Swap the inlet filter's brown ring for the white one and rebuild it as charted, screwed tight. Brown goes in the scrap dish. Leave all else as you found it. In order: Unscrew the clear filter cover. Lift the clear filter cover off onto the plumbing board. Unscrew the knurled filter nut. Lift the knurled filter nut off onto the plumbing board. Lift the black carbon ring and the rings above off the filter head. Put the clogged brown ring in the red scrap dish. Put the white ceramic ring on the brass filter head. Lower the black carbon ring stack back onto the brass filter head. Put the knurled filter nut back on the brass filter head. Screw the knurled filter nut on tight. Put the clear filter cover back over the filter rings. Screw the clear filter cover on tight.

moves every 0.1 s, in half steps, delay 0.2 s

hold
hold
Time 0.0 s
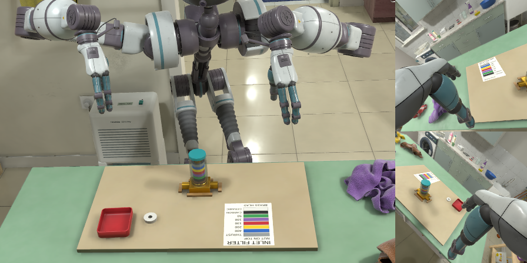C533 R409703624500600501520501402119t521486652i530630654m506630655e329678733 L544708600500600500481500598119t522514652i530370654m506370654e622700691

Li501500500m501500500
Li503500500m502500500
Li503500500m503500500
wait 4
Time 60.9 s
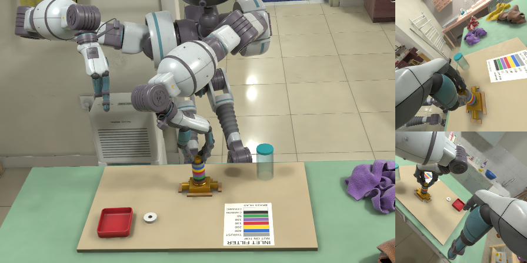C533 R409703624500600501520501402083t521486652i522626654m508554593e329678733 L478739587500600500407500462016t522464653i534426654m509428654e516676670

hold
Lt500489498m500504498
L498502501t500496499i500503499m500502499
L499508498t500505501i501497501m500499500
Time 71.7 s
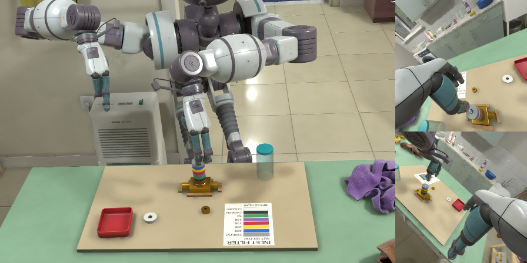C533 R409703624500600501520501402083t521486652i522626654m508554593e329678733 L479728579500600499471501596055t521480653i534404655m509404654e568689666

L498512519
hold
L498502501502500499500
L498500501
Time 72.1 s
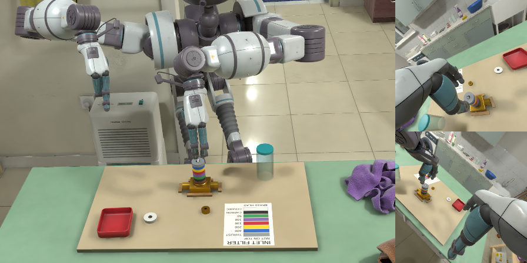C533 R409703624500600501520501402083t521486652i522626654m508554593e329678733 L478730587500600500480500598055t521480653i534404655m509404654e575689668

L498502501
L501514502
L501528502t500496500i500502500m500502500
L500546500t500497500i500501500m500501500e507518497
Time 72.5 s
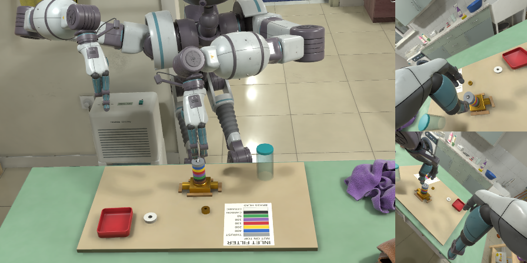C533 R409703624500600501520501402083t521486652i522626654m508554593e329678733 L478730587500600500480500598055t521480653i534404655m509404654e575689668

L500560500t500493500i500503500m500502500e507526497
L498568501t500499500i500502500e506534495
L498570501t500498500e506538495
L500568500t500502500i500501500m500502500e505534496
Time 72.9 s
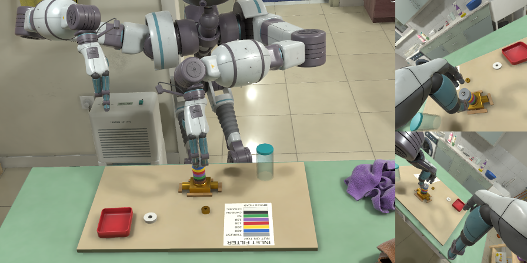C533 R409703624500600501520501402083t521486652i522626654m508554593e329678733 L478740587500600500480500598048t522475653i534406655m509405654e576693667

L500562500t500499500i500502500e505530497
L500552500t500496500i500505500m500505500e504524498
L500536500i500505500m500505500
L500516500t500496500i500505500m500505500
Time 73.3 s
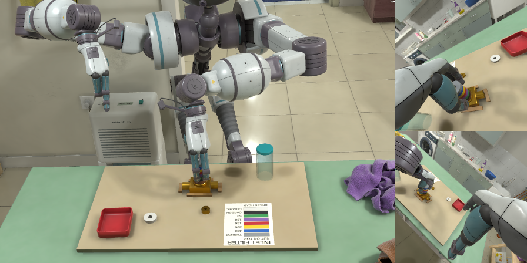C533 R409703624500600501520501402083t521486652i522626654m508554593e329678733 L478754587500600500480500598046t521475653i534408655m509408654e577700666

L498506501500498500500t500496500i500505500m500505500
L500498500500496500500t500496500i500505500m500505500
L500498500500496500500t500496500i500505500m500505500
Lt499500500i500502500m500499500
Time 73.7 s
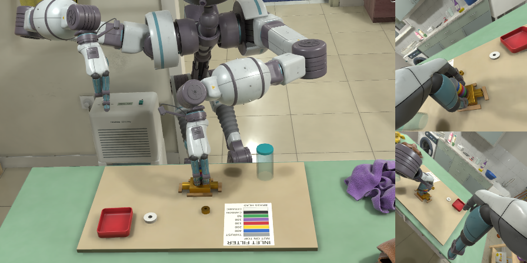C533 R409703624500600501520501402083t521486652i522626654m508554593e329678733 L478757587500600500479500598034t522470653i534415655m509414655e577703666

Lt500495499i500502499m500502499
Lt501489498i499504499m500505498
Lt501488497i499505499m500507498
Lt501491498i499504499m500505498
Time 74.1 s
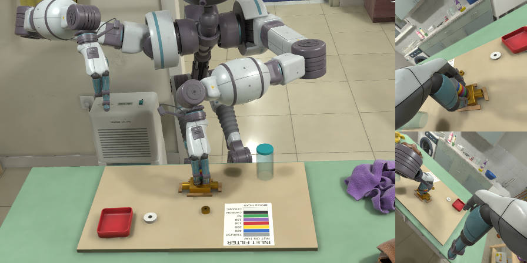C533 R409703624500600501520501402083t521486652i522626654m508554593e329678733 L478757587500600500478500597032t522468653i534417655m509415655e576703666

Lt500491498i499506499m500506498
Lt500490498
L500492500
L500480500m499507498
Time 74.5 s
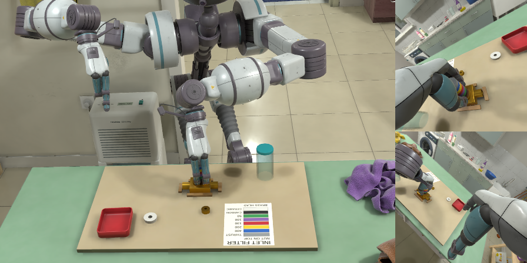C533 R409703624500600501520501402083t521486652i522626654m508554593e329678733 L478757587500600500478500597030t522467653i533418655m509416654e576703666

L500464500t501489497
L500450500
L500438500t501487497i499506498m500507498e498464505
Rt500501500i499499500 L498430501t500486497
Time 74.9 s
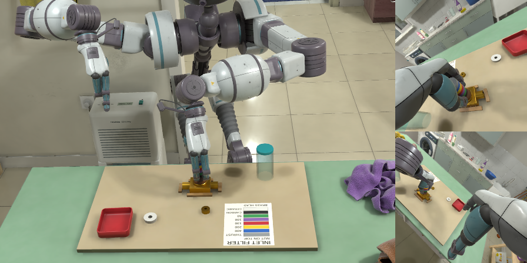C533 R409703624500600501520501402083t521486652i522626654m508554593e329678733 L478752587500600500478500597029t522467653i533418655m508416654e576701666

R511504495500496500500t500504501i500495500 L500426500
R524508486501490497500t500507501i500493500 L503428501
R547516473500486496500t500509501i500493499 L526442494e517470512
R564522463501486493500t500510501i500494499 L553462486e536478516
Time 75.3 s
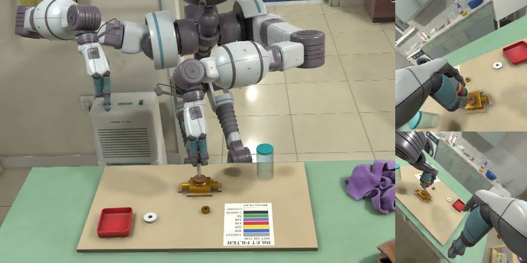C533 R410704624500600501521501402077t522489652i522619656m508554593e329677732 L478738587500600500478500597029t522467653i533418654m508416654e575694667

R580528454501488493500t500510500i500493499 L578482479
R591530448502488490500t500511500i500492500 L588496476
R594532447502486490500t500511500i500490500 L591502477
R593534445502486490500t500510500i500495500 L591502477e562506524
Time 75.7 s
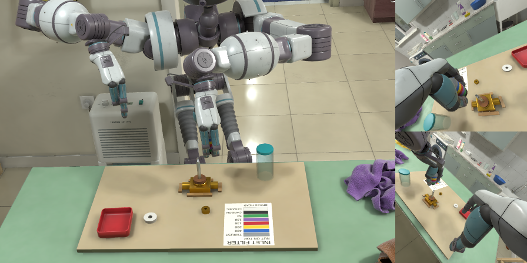C533 R424708616504600502531501405060t522502653i522610655m508554593e335667726 L489730584500600500478500597029t522467653i533418654m509416654e581690669

R592532446501486488500t500509500i500496500 L589500478e558504524
R592532446501486488500t500503500i500496500 L589498478e556506525
R592532446502486490500t500503500 L586500477e550510521
R593534445502488490500t500506500i500492500m500500499 L583500479e548508522
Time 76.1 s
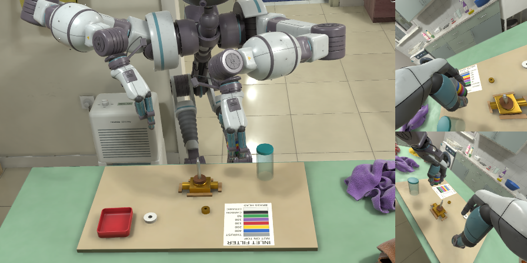C533 R443715605510599506540501409044t522514653i522602655m508554593e346657712 L508731580500600500478500597029t522467653i533418654m509416654e593692674

R595532444502488490500t500499500i500499500m500501500 L571500482e540506519
R592532446502488490500t500501500m500500501 L559500485e532504516
R583542450502486490500t500499500m500500501 L543498488
R571556458502486490500 L532498492
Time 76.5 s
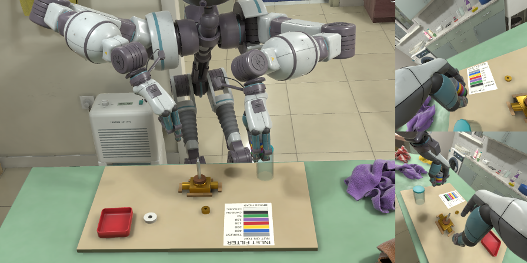C533 R463722595514598509549501413039t522516654i522597655m508555592e360654695 L524731576500600500478500597029t522467653i533418654m509416654e603694679

R548574471501486493500 L517498494
R524588484500488496500
R504592494499488498500 L498500501
R497588499499488498500
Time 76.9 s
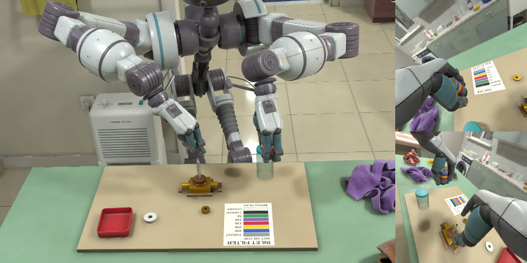C533 R477735587518598513557501418040t522517654i522599655m508554593e370659680 L530731574500600500478500597029t522467653i533418654m509416654e606694681

R500572500499486498500
R502552499499486498500
R499528498
R498510501
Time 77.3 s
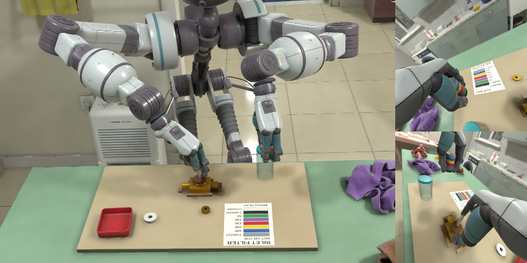C533 R477751587517597515565500424040t522517654i522599655m508554593e369669675 L530731574500600500478500597029t522467653i533418654m509416654e606695681

hold
hold
Rt500501500i500499500
R504504498t500505500i500496500
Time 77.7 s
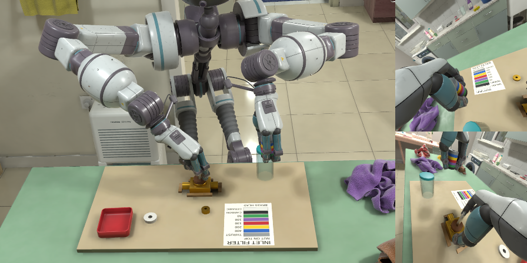C533 R476754587517597515567500425040t522517654i522599655m508554593e368672673 L530731574500600500478500597029t522467653i533418654m509416654e606695681

R506508499i500495500
R507510501t500503500i500497500
R507508501t501515498i502485498m500500497
R505508502t500501500i500499500m500500499
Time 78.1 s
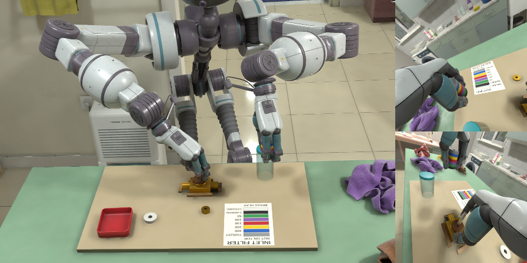C533 R477755587517597515567500425034t522521654i522595655m508554593e369672673 L530731574500600500478500597029t522467653i533418654m509416654e606695681

R503510501m500500501
R500512500
R500512500m500500501
R500512500
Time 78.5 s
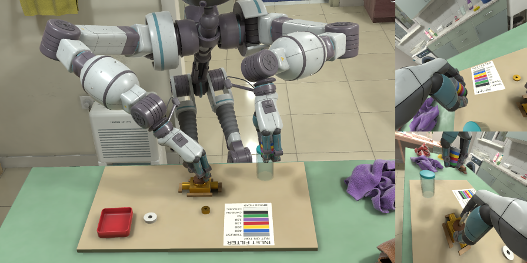C533 R478757587517597515567500425030t522523653i522592655m508554593e370672672 L530731574500600500478500597029t522467653i533418654m509416654e606695681

R500510500
R500510500
R500512500
R500512500
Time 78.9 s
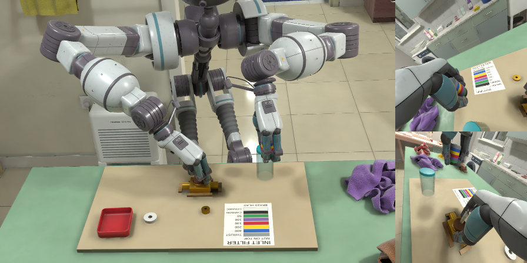C533 R478759587517597515567500425031t522522654i522593655m508554593e370673672 L530731574500600500478500597029t522467653i533418654m509416654e606695681

R500512500
R500512500
R500500500
hold
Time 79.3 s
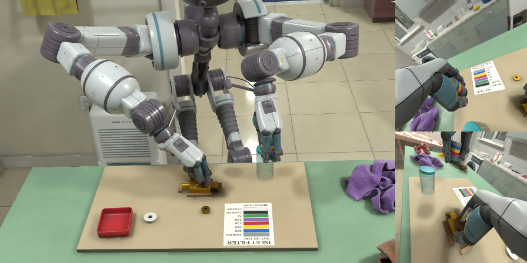C533 R478761587517597515566500425032t522522653i522593655m508554593e370674671 L530731574500600500478500597029t522467653i533418654m509416654e606695681

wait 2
Rt500501500
hold
Rt500503500i500498500 Lt499487497
R500496500t499506500i500495500
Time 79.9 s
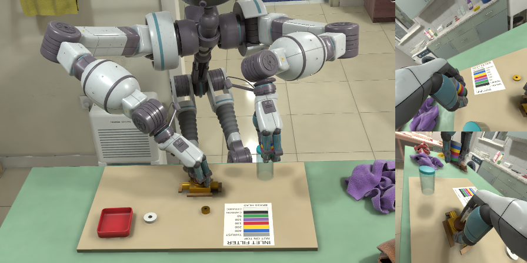C533 R478761587517597515567500425032t522522654i522593655m508554593e370674671 L530731574500600500478500597029t522467653i533418654m509416654e606695681

R500494500500498500500i500495500
Rt500505500i500494500
R500498500500496500500t500505500i500494500
Rt500505500i500499500
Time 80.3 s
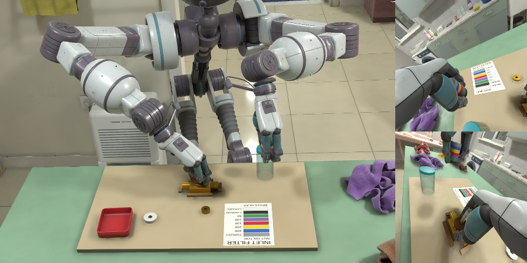C533 R478760587517597515567500426025t521527654i522589655m508554593e370674671 L530731574500600500478500597029t521467653i533419654m509416655e606695681

R500500500500496500500t500505500
R500500500500496500500t500504499i501493499m500500499
R500500500500496500500t501512497i502483497m500500496
Rt502520494i504475493
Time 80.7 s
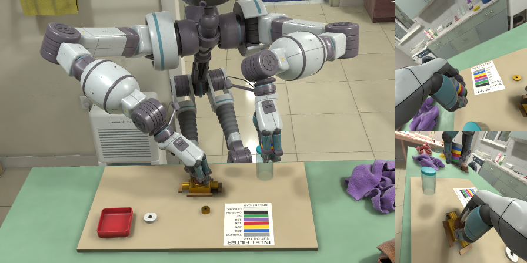C533 R478760587517597515569500427020t521531654i522588655m508554593e369675671 L530731574500600500478500597029t521467653i533419654m509416655e606695681

Rt502523494i504475493m500500496
Rt502524493i504475493m500500496
Rm500500496
Rm500500496
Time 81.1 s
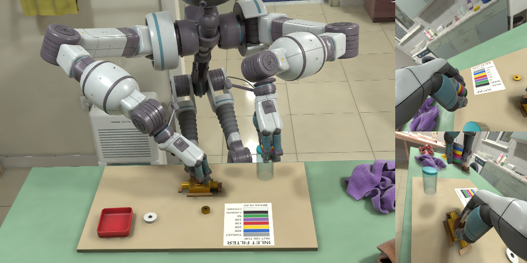C533 R478760587516597516570500429017t522532653i523584655m509554589e369676671 L530731574500600500478500597029t521467653i533419654m509416655e606695681

R500494500m500500496
R500490500
R500488500m500500496 Lt501487497m500508497
hold
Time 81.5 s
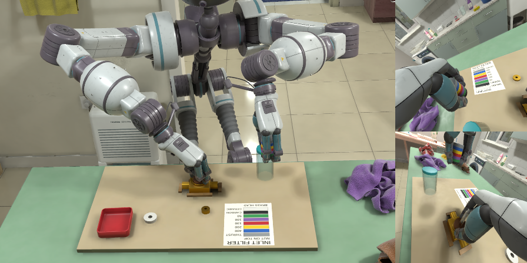C533 R478760587516597516570500428017t522532653i523584655m509555584e369676671 L530731574500600500478500597029t521467653i533419654m509416655e606695681

R500494500
Rm500501498
R500498500500502500500 L498500501500502500500
R500498500500514500500 L491502504500514500500
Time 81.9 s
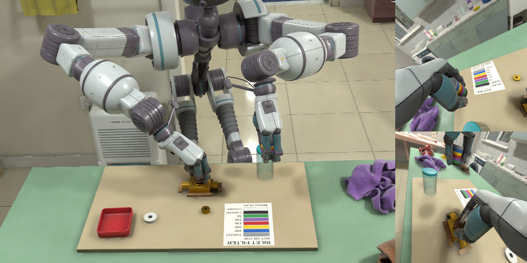C533 R478759587516597516570500428017t522532653i523584655m509555580e369676671 L530731574500600500478500597029t521467653i533419654m509416654e606695681

R501498502500528500500 L482504509500528500500
R499498503500534500500 L471506514500534500500
R499498503501536502500e532430516 L462510518500536500500
R499500503501536502500e534436515 L450518521501536502500
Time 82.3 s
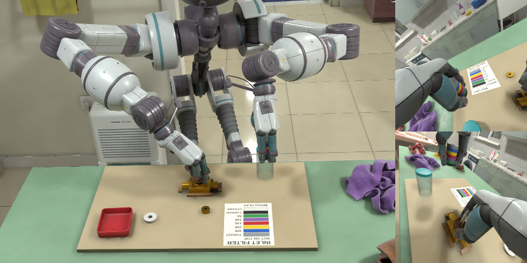C533 R478759587519597514560500420018t522532653i523584655m509556578e371671672 L527732575501600500490500600029t521467653i533419654m509416654e607696681

R501500502498536501500e535444512 L445526524501536502500
R499500503498536501500e531454510 L442542527501536502500
R499500503500536500500e523468507 L443552529500536500500
R501502502501536502500e513486500 L449558528500534500500
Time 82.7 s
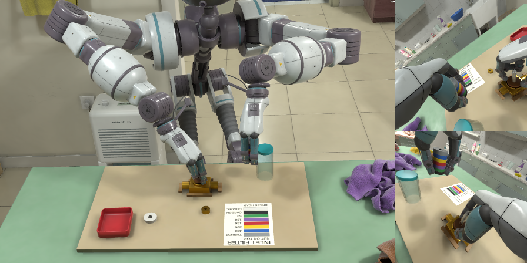C533 R478759587521597508538500407018t521532653i523584655m509556578e377658675 L517736580501600500516500599029t521467653i533419654m509416654e608700680

R501502502500536500500e502506495 L459558526501534502500
R500502500500538500500e496516491 L467548520501536502500
R498502501500536500500e495520489 L474542515501536502500
R498502501500524500500 L474532510501536502500
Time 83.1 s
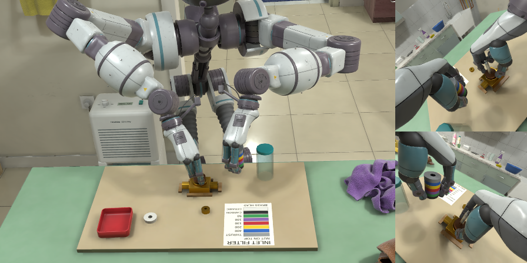C533 R478759587523597503514500401018t520532653i523584655m509556578e379655676 L507748585501600500540500591029t521467653i533419654m509416654e608707679

L474528506501536502500
L473524504501536502500e487520491
Rt505524494i503476493 L475522503500534500500
L477516502500534500500
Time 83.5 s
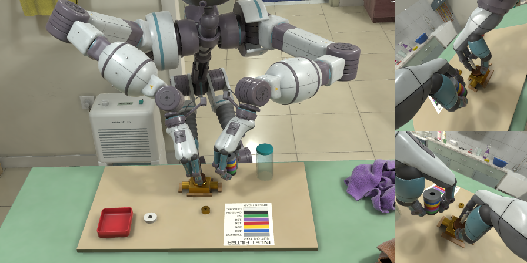C533 R478759587523597500500500400018t520532653i523584655m509556578e379658674 L501754587500600500563500578029t521467653i533419654m509416654e607714679

L480514500501532502500
L487510500501522502500
hold
hold
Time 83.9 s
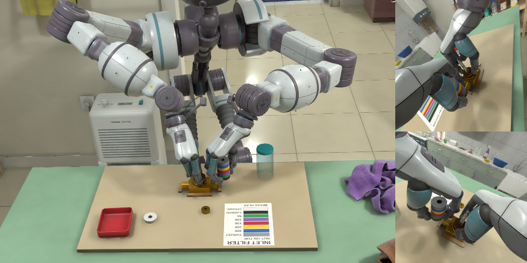C533 R478759587523597500500500400018t521531653i523584655m509556578e379658674 L497758587500600500579500561029t521467653i533419654m509416654e604718676

hold
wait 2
L500504500t502487497
L502508499
L502510499
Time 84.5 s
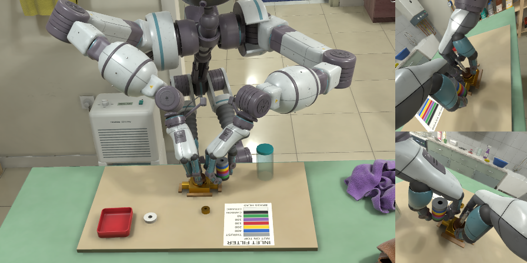C533 R478759587523597500500500400018t521531653i523584655m509556578e379658674 L497758588500600500580500560029t521467653i533419654m509416654e603719676

L500508500
L498510501
L500510500
R500500500500500500500 L500500500
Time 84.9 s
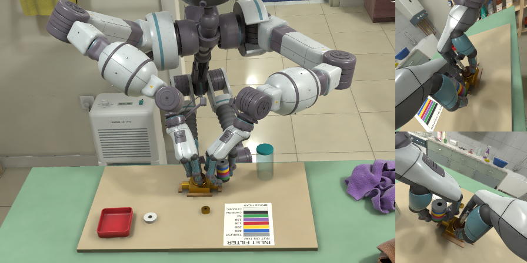C533 R478759587523597500500500400018t521531653i523584655m509556578e379658674 L497760588500600500580500560029t522467653i533419654m509416654e603720676

hold
hold
hold
hold
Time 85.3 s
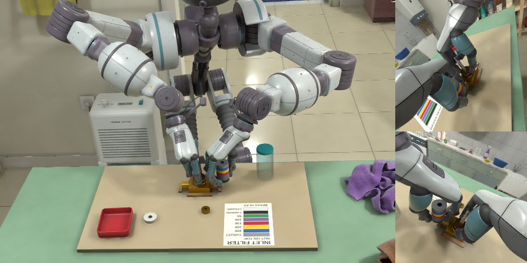C533 R478759587523597500500500400018t521532653i523584655m509556578e379658674 L497760588500600500580500560029t522467653i533419654m509416654e603721676

hold
L500506500
L500510500
R500496500e494506501 Lt499486497
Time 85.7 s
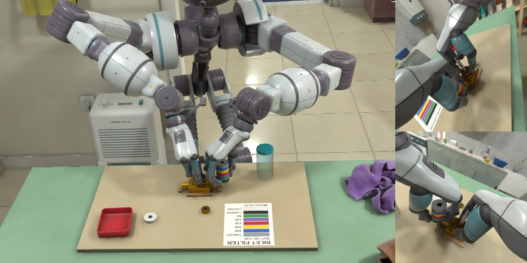C533 R478759587523597500500500400018t522532653i523584655m509556578e379658674 L497760588500600500580500560029t522467653i533419654m509416654e603721676

R500492500e487514500 L502510499
R497490499e483516501
R497488499e484512503 L500508500501500497500
Re488508503
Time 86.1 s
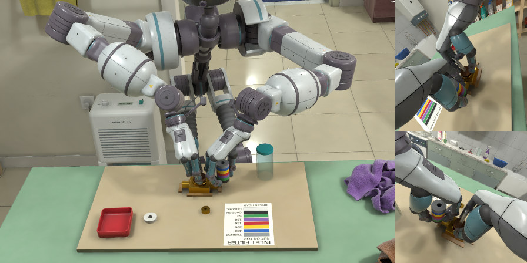C533 R478758588523597500500500400017t523532653i523584655m509556578e377659674 L497760587499600499580501560029t521467653i533419654m509416654e603721676

hold
R499496498
Rt500523493
R498494501
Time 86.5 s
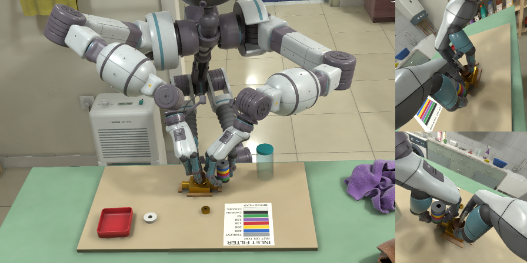C533 R478757588523597500500500400017t524532653i523584655m509556578e376661674 L497760588500600499580501560029t521467653i533419654m509416654e603721676

R498486501
R498478501
R500470500
R499468498
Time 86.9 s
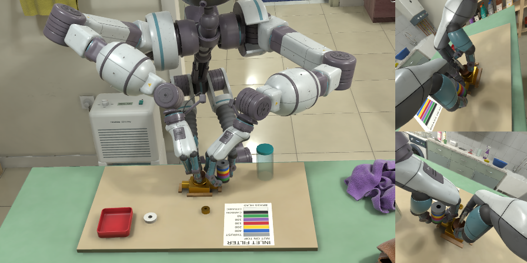C533 R478756588523597500500500400017t524532653i523584655m509556578e375661675 L497760587500600499580501560029t521467653i533419654m509416654e603721676

R500468500t500521494i504476492
R498470501i503482494
R501468502t501511497i502487496 Lt502485497
R503470501t502509497
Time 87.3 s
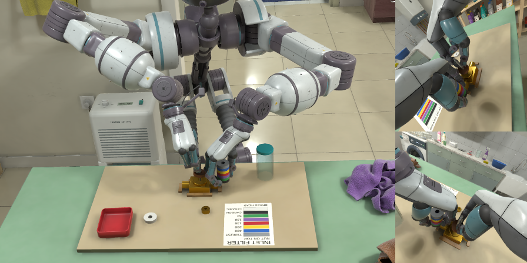C533 R477750587523597500500500400000t522547650i525570651m509555578e375658677 L496760588500600499580501560029t520468653i533420654m509417654e603721676

R503474501t502509498i501491497
R502474499t503510497i502490496
R502472499t500491504i498512504m500499515
R502476499t500493504
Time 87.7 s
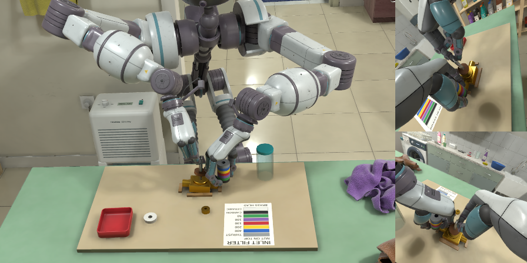C533 R477743588523597500500500400000t521551649i525566651m509555578e374656679 L497760588500600500580500560029t521468653i533420654m509417654e603721676

R502486499t500496504
Rt501503500i501495499m500501502
Rt502514495i503483495m500500496
Rt500502500i500498500m500500501
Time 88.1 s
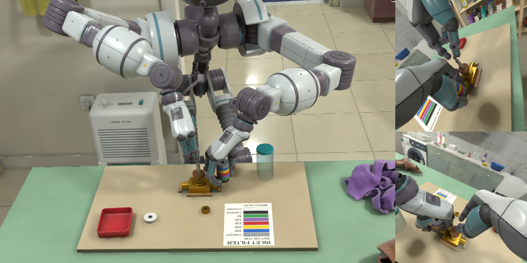C533 R478739588523597500500500400000t521546653i524577655m509554593e374654680 L496760588500600499580501560029t522468654i533419654m509417654e603721676

Rt499499502i499502502m500500502
Ri499501502
Rt500496501i500497501 L499500498500500500500
Rt500496500i501495500
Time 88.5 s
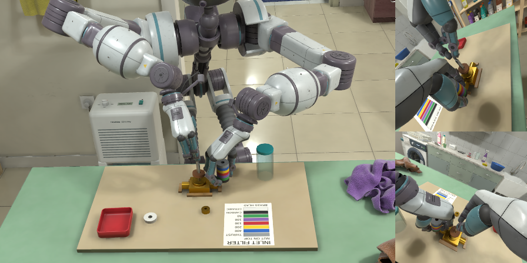C533 R478739588523597500500500400000t521549653i524571655m509554593e374654680 L496760588500600499580501560029t522468654i533419654m509417654e603721676

Rt501505499i501496499
Rt501510498i501495498m500500498
Rm500500496
Rt500504499i500498499m500500498
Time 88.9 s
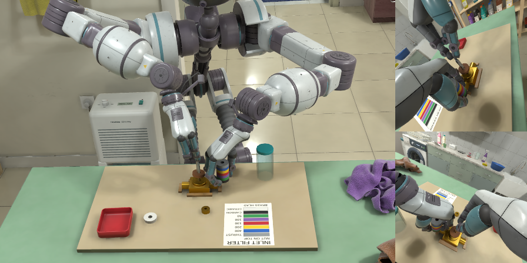C533 R478739587523597500500500400000t521549653i525567655m509555593e374654680 L496760587499600499580501560029t522467654i533419654m509417654e603721676

R499502498500498500500t500498500i500501500m500500502
R499502498500496500500t500494500i500503500
R499502498500496500500t500493501i500505501
R502502499500496500500t500495500
